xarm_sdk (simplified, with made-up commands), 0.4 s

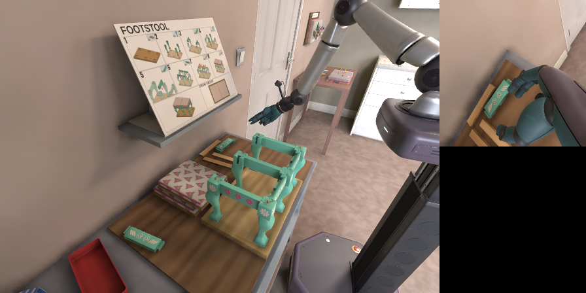R 606 -188 173, 68 59 -43, 32 -78 -54, 53, tips 15 13 124, 24 81 125, 6 81 125, -10 40 66, -21 39 60. Base. Camera 411 785 659, 30 -78 -55, -93 -36 1
arm.set_servo_cartesian([606.4, -188.0, 172.7, -128.6, -46.1, -19.5])
arm.set_gripper_position(472)
arm.move_thumb(15.3, 12.7, 124.2)
arm.move_index(23.5, 81.2, 125.3)
arm.move_middle(5.9, 80.9, 125.1)
arm.move_ring(-9.7, 40.1, 66.4)
arm.move_little(-20.9, 39.3, 60.0)
base.move(0.0, 0.0, 0.0)

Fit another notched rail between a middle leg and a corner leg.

arm.set_servo_cartesian([637.6, -190.6, 149.9, -148.9, -44.6, 9.3])
arm.move_thumb(15.4, 12.6, 124.2)
arm.move_index(23.5, 81.2, 126.1)
arm.move_middle(6.0, 81.5, 125.0)
arm.move_ring(-9.8, 39.9, 66.0)
arm.move_little(-20.6, 39.3, 60.1)
base.move(0.0, 0.1, 0.0)
